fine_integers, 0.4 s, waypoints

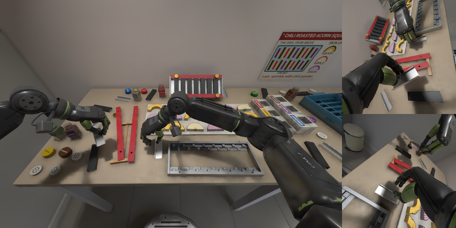R 405 76 57, -1 -1 -100, -8 100 -1, 18, tips 15 30 124, 23 63 125, 6 63 125, -10 40 66, -22 39 59. L 410 278 120, -1 1 -100, -57 82 1, 0, tips 14 -40 124, 23 -53 125, 6 -53 125, -10 -43 56, -22 -41 51. Base. Head 0 44. Camera 105 2 514, 72 0 -70, 0 -100 0
40520,7643,5703,1235,-31331,167,1800,1479,3010,12416,2335,6297,12499,608,6323,12490,-975,4044,6574,-2167,3924,5937,40953,27769,11960,9338,-29921,-138,0,1428,-4045,12398,2265,-5254,12521,563,-5298,12518,-1009,-4315,5570,-2174,-4130,5079,0,0,0,-8,7675

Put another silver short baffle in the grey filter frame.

40494,7663,5682,1438,-31313,185,1739,1480,3075,12442,2335,6313,12504,606,6322,12485,-980,4067,6602,-2149,3916,5957,40586,26513,6793,9256,-29954,-61,0,1652,-5291,11901,2126,-4523,12220,553,-4701,12221,-1040,-4259,5577,-2132,-4130,5078,-26,15,6,88,7675
